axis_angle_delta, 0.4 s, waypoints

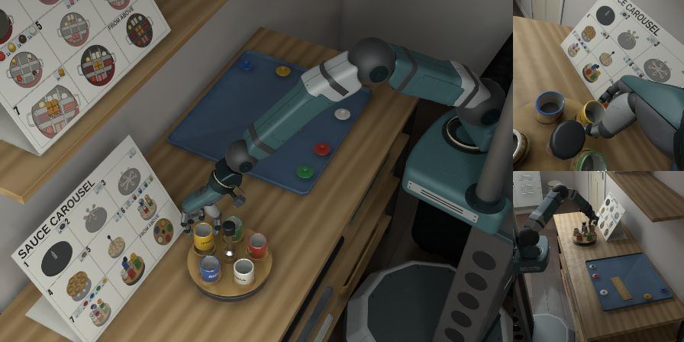R 469 550 116, -16 10 -98, 80 60 -7, 28, tips 15 16 124, 15 73 125, 7 45 63. Base. Camera -294 1330 1473, 42 -55 -73, -79 -61 0

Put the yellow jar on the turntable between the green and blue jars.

position: 0.1 0.0 -0.4; rotation: 0.98 -0.16 -0.12 0.4; gripper: 1.3; thumb: 0.0 1.1 -0.2; index: 0.1 -1.1 -0.2; middle: 0.0 0.0 0.0
base: 0.0 0.0 0.0
